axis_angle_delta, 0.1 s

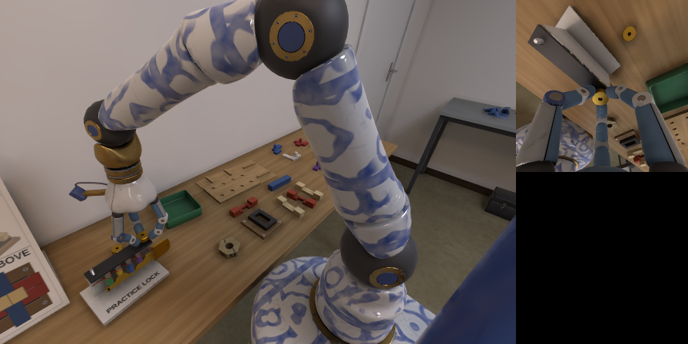R 425 259 109, -1 0 -100, 49 -87 0, 20, tips 0 -20 146, 13 7 146, -17 9 146. Base. Camera -22 335 529, 63 -56 -54, -64 -77 5

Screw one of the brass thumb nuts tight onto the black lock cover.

position: 0.1 -0.1 -0.1; rotation: -0.02 -0.01 -1.00 30.0; gripper: 0.5; thumb: 0.0 1.1 -0.4; index: -1.4 -0.7 -0.7; middle: 1.4 -0.7 -0.7
base: 0.0 0.0 0.0
